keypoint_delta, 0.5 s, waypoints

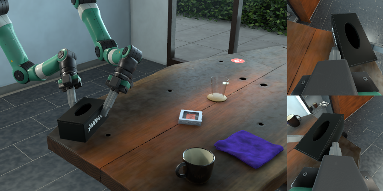R -265 576 1118, 20 58 -79, -96 29 -3, 0. L -146 571 1081, -42 73 -54, -88 -17 45, 0. Base. Camera 671, 0 42 91, 100 0 0

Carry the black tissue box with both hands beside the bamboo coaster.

R506506541473485482475489489 L484501482461498554459500537 B500500500
